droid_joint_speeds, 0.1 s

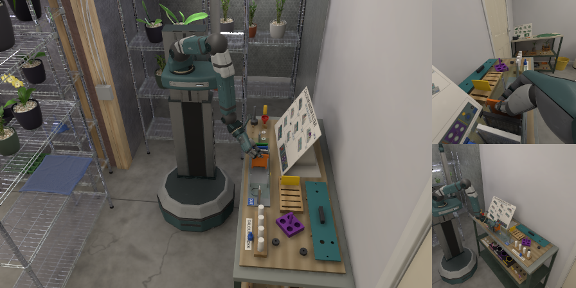R joints -44 60 112 -49 64, 463 433 121, 0 75 -66, 100 -4 -4, 0, tips 16 39 125, 16 55 126, 6 44 69. Torso joints 801. Base. Camera 1751 385 1236, -77 -10 -63, -10 99 -3

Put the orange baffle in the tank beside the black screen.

[-0.02, 0.09, -0.07, -0.02, 0.01, 1.00, 0.000, 0.000, 0.000, 0.000, 0.000, 0.000, 0.000, 0.000, 0.000, 0.000, 0.000, 0.000, 0.00]
